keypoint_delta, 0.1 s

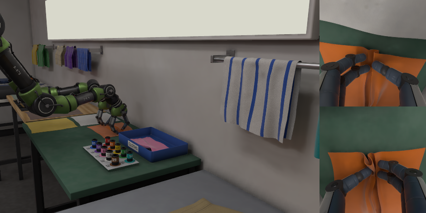R -216 472 1544, 0 100 0, -85 0 -53, 10, tips 0 -11 140, 12 18 143, -12 15 143. L -316 472 1702, 0 100 0, 83 0 56, 6, tips 0 7 138, 12 -21 144, -12 -12 142. Base. Camera 487, 0 21 98, 100 0 0

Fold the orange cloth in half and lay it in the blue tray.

R501501501491501494509501505t500511496i500488497m500487497 L500501500496501497506501504t500493498i500512498m500509498 B500500500
